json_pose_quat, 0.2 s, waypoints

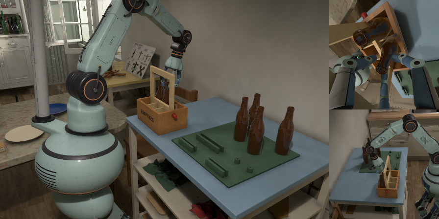R 424 -95 202, -25 13 -96, 10 -98 -16, 41, tips 0 -28 146, 25 14 146, -24 14 146. Base. Camera -635 -735 596, 78 49 -39, 53 -85 1
{"arm": {"position": [0.424, -0.095, 0.202], "rotation": [0.074, -0.988, -0.058, 0.123], "gripper": 0.041, "thumb": [0.000, -0.028, 0.146], "index": [0.025, 0.014, 0.146], "middle": [-0.024, 0.014, 0.146]}, "base": [0.000, 0.000, 0.000]}

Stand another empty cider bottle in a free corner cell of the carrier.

{"arm": {"position": [0.424, -0.095, 0.222], "rotation": [0.068, -0.988, -0.057, 0.128], "gripper": 0.043, "thumb": [0.000, -0.030, 0.146], "index": [0.027, 0.015, 0.146], "middle": [-0.027, 0.015, 0.146]}, "base": [-0.001, 0.000, 0.000]}
